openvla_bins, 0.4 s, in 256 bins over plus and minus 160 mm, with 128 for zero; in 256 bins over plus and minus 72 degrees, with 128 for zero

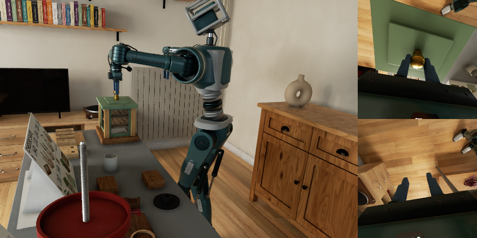R -102 -334 2247, -6 96 27, 46 27 -84, 44. L -367 -159 1650, -6 96 27, 40 27 -87, 33. Base. Camera 593, 6 -96 -27

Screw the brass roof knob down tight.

128 128 128 128 128 128 102 128 128 128 124 205 150 0 128 128 128
